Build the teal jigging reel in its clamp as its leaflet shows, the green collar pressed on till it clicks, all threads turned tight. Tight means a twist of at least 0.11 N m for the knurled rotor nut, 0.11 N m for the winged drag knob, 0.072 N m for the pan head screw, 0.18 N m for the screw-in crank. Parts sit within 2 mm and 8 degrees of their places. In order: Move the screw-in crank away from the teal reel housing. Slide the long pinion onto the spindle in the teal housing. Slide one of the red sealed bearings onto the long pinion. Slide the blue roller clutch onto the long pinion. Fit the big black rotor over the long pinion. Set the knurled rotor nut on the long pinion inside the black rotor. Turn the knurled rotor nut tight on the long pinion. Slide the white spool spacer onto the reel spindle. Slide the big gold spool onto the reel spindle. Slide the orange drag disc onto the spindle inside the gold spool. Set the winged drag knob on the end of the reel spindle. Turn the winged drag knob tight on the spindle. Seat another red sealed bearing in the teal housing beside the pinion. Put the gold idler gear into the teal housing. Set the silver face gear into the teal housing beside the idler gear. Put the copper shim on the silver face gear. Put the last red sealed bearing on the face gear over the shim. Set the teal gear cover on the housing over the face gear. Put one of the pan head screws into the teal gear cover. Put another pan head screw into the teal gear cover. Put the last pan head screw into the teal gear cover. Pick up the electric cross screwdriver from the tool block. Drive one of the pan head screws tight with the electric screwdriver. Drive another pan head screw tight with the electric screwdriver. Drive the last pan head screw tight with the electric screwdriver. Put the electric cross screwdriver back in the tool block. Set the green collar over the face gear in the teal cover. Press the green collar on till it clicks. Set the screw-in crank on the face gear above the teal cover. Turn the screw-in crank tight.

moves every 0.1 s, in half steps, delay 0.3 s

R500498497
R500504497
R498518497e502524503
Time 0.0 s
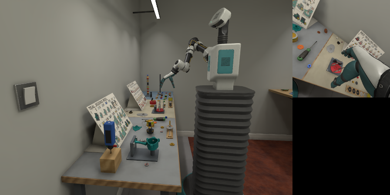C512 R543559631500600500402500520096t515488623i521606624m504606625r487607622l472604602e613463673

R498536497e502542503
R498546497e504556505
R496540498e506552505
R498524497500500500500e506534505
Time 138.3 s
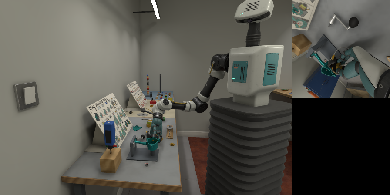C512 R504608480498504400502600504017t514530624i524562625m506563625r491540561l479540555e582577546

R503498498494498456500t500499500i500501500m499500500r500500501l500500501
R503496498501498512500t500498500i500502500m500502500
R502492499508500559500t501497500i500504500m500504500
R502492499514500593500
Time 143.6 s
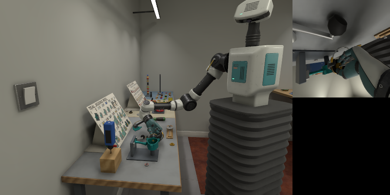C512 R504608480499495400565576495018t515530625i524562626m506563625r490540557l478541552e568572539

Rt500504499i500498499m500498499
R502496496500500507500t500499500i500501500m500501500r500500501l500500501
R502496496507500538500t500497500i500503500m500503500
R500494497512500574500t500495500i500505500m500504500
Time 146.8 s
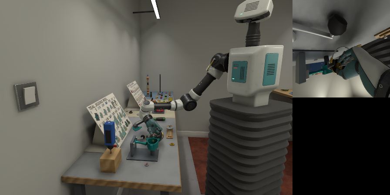C512 R504608480499495400564577495019t515529624i524563625m506563625r490542556l478541551e568572539

R503490498518500615500
R505490496517500621500
R505490496518500622500t500498500
R505492496518500625500t500504501i500495500m500495500r500499509l501498508
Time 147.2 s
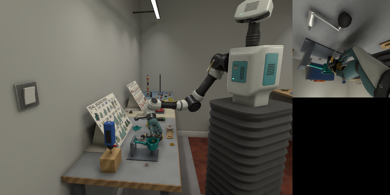C512 R504608480500503400513599503025t515526624i524566625m506566625r490541557l478541552e582577546

R505492496518502625500
R505494496515502605500i500494500m500495500
R502496496509502561500t500502499i500498499m500499499
R499496496500500503500t500507498i499495498m500496498r500500499l500501499
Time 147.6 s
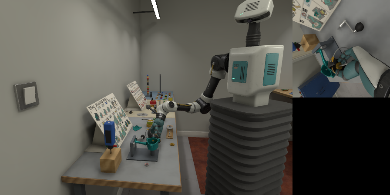C512 R505608480493513401436576514021t515528625i524564626m506564626r490540564l479539558e603583547

R496498495489500440500t501514496i498492497m500493497r500500497l501500497
R496500498485500398500t502519494i498490497m500490496l501500497
R496502498483500379500r500500497l501501497
R499502498483500377500r500500497l501500497
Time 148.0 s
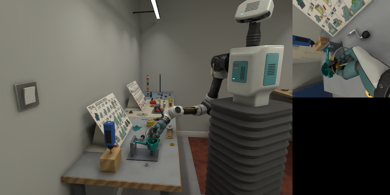C512 R505608479492513401429569515019t514530624i524563625m506564625r490540564l479539558e605583546

R499502498485500375500m500492497r500500497l500500498
R500502497484498378500r500500497l500500498
R502502499484498384500
R503500498485498398500t504519494r500501497l500501498
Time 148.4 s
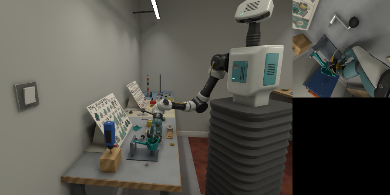C512 R504608479498504400502600504018t514529624i524562625m506562625r490540561l479539555e585578547

R503498498491498436500
R503496498496498472500
Rr500501499l500501499
hold
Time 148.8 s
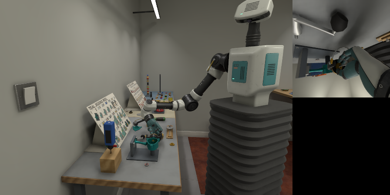C512 R504608480499495400562578495018t514530624i524562625m506563625r490541557l479540552e569573540

hold
Rt503516496i499492498m500493498r500501499
R503496498502500506500t501507498i499497499m500497499
R500496497507500538500t500499500i500501500m500501500r500499500
R500494497512500574500t500497500i500503500m500503500r500499501
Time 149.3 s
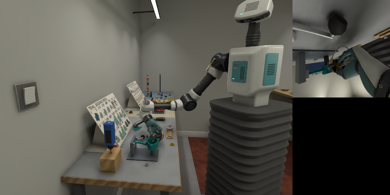C512 R504608480499494400564576495018t515530624i524562625m506563625r490542557l478541551e568572539

R502492499515500602500t500497500i500504500m500503500
R503490498515500615500i500503500
R505490496517500621500t499498500m500501500
R505492496517500623500t499500500i500499500m500499500r500500502l500499502
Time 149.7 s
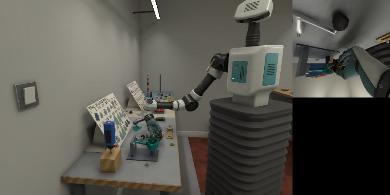C512 R504608480500500400537593500022t516528624i524564625m506565625r490541557l478541551e578576544

R505492496518502625500t500504500i500495500m500495500r500499509l501498508
R505494496517502623500
R505494496515502595500t500504500i500495500m500501500
R502496496507502552500t500503499i499498499m500498499
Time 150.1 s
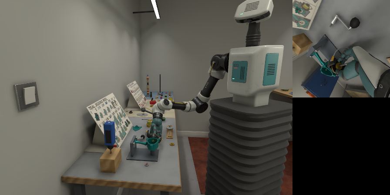C512 R505608480497510401459590511024t515527624i524566625m506566625r491541558l478541553e599582548

R498496497497502490500t500510497i498494498m500493497r499500498l500500498
R498500497489500430500t501516495i498491497m500489496r500500497
R496500498485500393500t502515496m500491497r500500497l501500497
R496502498483500379500t503512497i499493498m499492497r500500497
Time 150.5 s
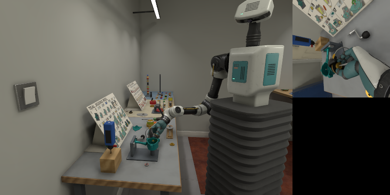C512 R505608480489514402420557517020t515530624i524564626m506565625r490540566l479539559e608584545

R499502498483500377500t503515496i499493498m499492497r500500497l501500498
R500502497483498377500t503517495i499493498m500492497r500500497l500500498
R502502499484498381500r500500497l500500498
R503502498483498387500l500500498
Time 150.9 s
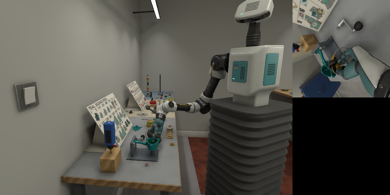C512 R504608480497507400476597508018t514530624i524562625m506563625r490540562l479539556e589579548

R503500498486498407500r500501498l500501498
R503498498491498446500
hold
Rt506517495r499501499l500501499
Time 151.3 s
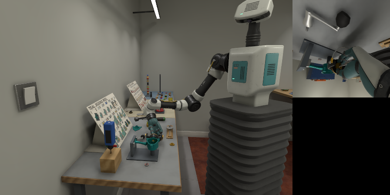C512 R504608480499497400552586497018t514529624i524561625m507563625r490540559l479539553e571573540

R505496496500500500500
hold
R503496498r500501499l500501499
Rt505514496i498495498m499493497
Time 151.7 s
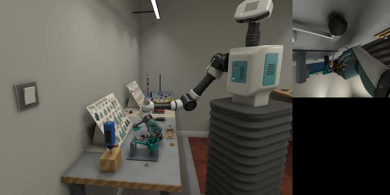C512 R504609480499495400564577495017t513530624i524561625m507563625r490541557l479541552e568573539

Rt502505499i499498499m500497499
R503496498500500503500t500499500i500501500m500501500r500499501l500499501
R502494499506500534500t500497500i500503500m500503500
R500492497512500571500t500496500i500503500m500504500
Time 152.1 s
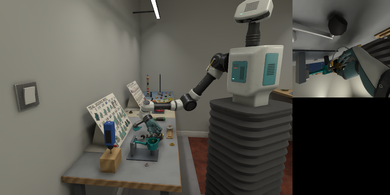C512 R504608480499495400564577495018t513529624i524562625m507563625r490542556l478542551e568572539

R502492499514500600500t500497500
R503492498517500613500
R503492498517500621500i500501500
R505492496517500623500t500498500
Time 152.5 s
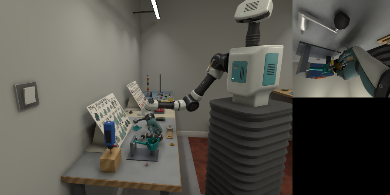C512 R504608480500501400530595501024t513527624i524565625m507567625r490541557l478541552e577576544

R505492496517502623500t502504500i499496500m499495500r500499509l501498508
R505494496517502623500
R504496499516502599500t502501500i500496500m500495500
R502496499508502557500t501506499i499497499m500498499r500501501l500500501
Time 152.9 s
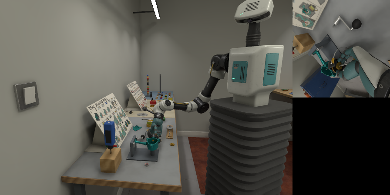C512 R505608479496511401451587512025t513526624i524565625m507567625r490540560l478540554e598582548

R498498497499502496500t501512497i499494498m500495497r500500497l500500498
R496500498490502435500t501518495i498491497m500492496r500500497l501500497
R496500498484500394500t502515496i499492498r500500497l501501497
R496502498482500378500t504516496i499492498m499491497r500500497l501501497
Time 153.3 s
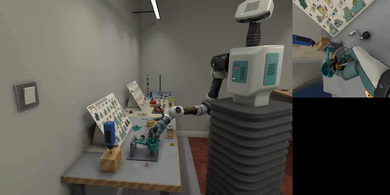C512 R505608480490514401421559516020t515529624i524564625m506565625r490540565l478539559e608584545

R500504497483498377500r500500497
R502504499483498377500t506516495r500500497l500500498
R503502498483498379500t508517495r500501497l500500498
R502502496485498385500
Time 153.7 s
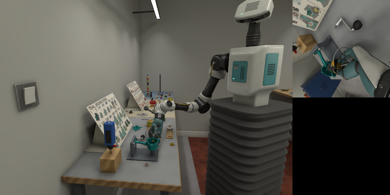C512 R504608480498506400483598507017t511530624i524561625m506563625r490540561l479540555e590579548

R501500494487498404500t511513496i498495498m500498499r500501498l500501498
R501496492490498442500t505508498i499495499m500495499
Rt506509498m500494498r499501499l500501499
R501496489499500496500t505510497i499495499r499502499
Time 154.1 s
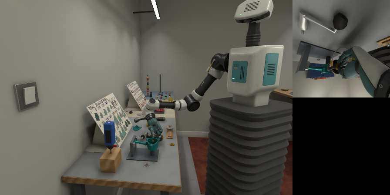C512 R505609480500496400556583497009t510536622i524559624m505561624r490541558l479540553e571573541

Rt505512496m500494497
hold
Ri499495498l500501499
Rt505509497i499497499m500496498r500500501l500500501
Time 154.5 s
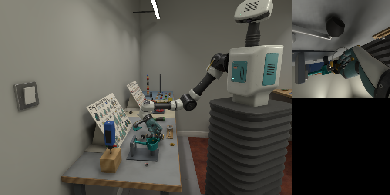C512 R505608481499495400565576496008t511536622i524558624m506560625r490543557l478541552e568572540

R499496488t504500500i500503500m500501499r500498503
R499496488502500529500t504492502i500508501m501506501r500498507l501499504
R499494488508500567500t504489502i500510501m501507501r500499504l501498506
R500494490513502596500t505487503i500509502m501506501r500500502
R500490490515502612500t504486503i500504501m500503500r500500502l500499504
R500488487516500622500t503486503i500501500l500500502
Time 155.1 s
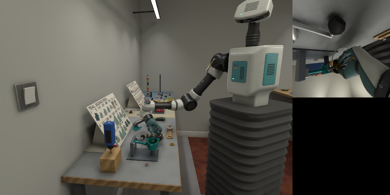C512 R505609481500498400550587498015t512535622i524565625m506565625r490541562l479540556e573574542

R502488486516500626500t502485503i500499500r500500502
R504494492518500628500t499504500i500494499m500496500r500499502
R505494496518500628500t498509499i500495500
R503494498516502609500i500495500m500495500
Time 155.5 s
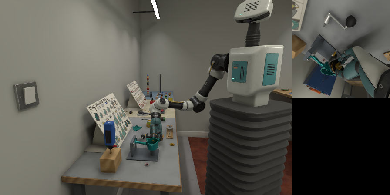C512 R504608479498508400475597509032t517522625i524568625m506568625r490541564l478539559e591580548

R503496498511502567500t500504499i500499500m500499500
R500496497503502510500t501515496i499495498m500495498r500501499l501500499
R496498498491502446500t502525492i498489496m499490495r500500497l501500497
R494500499484502401500t503530489i498486495m499487494
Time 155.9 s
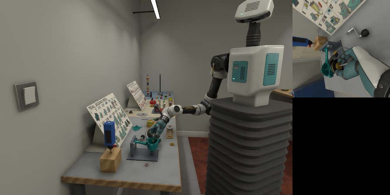C512 R505608479490514402420558516024t515526625i524565626m506565626r490540566l478539559e608584545

R494502499484500381500r500500497l501500497
R499506498484498378500t505531489i498489497m500486495r500500497
R504506499483498377500t506531488i498492497m500485494r500500497l500500498
R509506498484498378500t505531488i498492497m500485494r500500497l500500498
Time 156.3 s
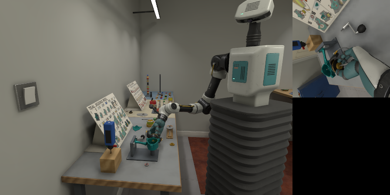C512 R504608479495509401460591510021t513527625i524561624m506565625r490540562l479540556e596581548

R509504498485498385500m499487494r500501497l500500498
R512502499485498395500m498486494l500501498
R515498496490496435500t505529489i499495498r500501498l500501498
Rt503520493i499495499m499487496
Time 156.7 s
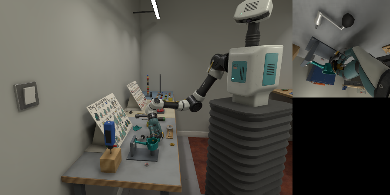C512 R503609480499499400538592499018t513528624i523557623m508566625r490540559l479540554e575575543

R513492490499498496500t504520492m499486495r500501499l500501499
Rt504521491i498494498
R511492489r500502499l500501499
hold
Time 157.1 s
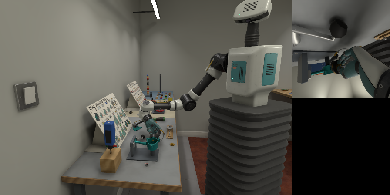C512 R503609481499496400563577496008t514537623i523555623m506563625r490541557l478541552e569572540

R504496499500500500500
hold
hold
hold
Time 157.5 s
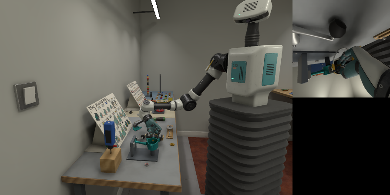C512 R503609481498496400563577496008t514537622i523555623m506563625r490543556l478542551e569572540

hold
R511494491496498501500
R513492487494496499500
R515492486
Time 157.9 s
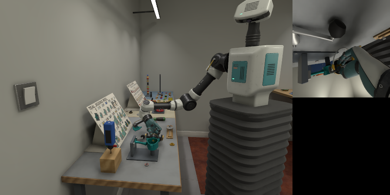C512 R503609481498497400564577496008t514537622i523555623m506564625r490543556l478542551e568572540

hold
hold
Rt504521491r499500500
Rt503514495i499498499m500490496r499499502l500499501
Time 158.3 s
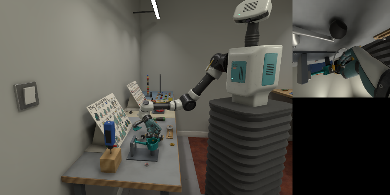C512 R503609481499495400564577496008t514537622i523555623m506563625r490543556l478542551e568572540

Rt502501500i500506501m500498499r500499504l501499503
Rt501492502i501510502m500503500r500498508l501497506
Rt499490502i500509502l501498507
Rt496489502i500508502m500505501r500499505
Rt494488502i500503500m500506501
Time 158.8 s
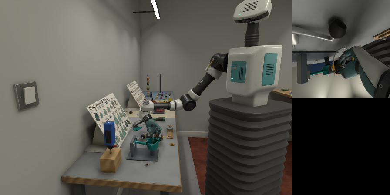C512 R504609481499495400564577496010t517536623i523559624m506563625r490542559l478541553e569572540

Rt494487502i500500499l500500501
R504496489t493486502i500499500m500507501r500500501
R507498500498500504500t495489501
R507500515499500506500t500501500m500505501
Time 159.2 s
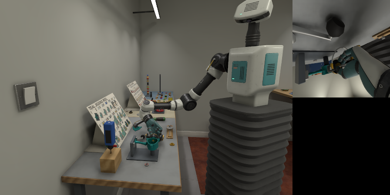C512 R505609481500495400565576496016t518534623i524567625m506563625r490540565l479539559e568572539

R508500527500502507500t503505500
R508500534501502512500t503506500m501505501
R507498542503502523500m501500500
R508496549503500533500m500497500
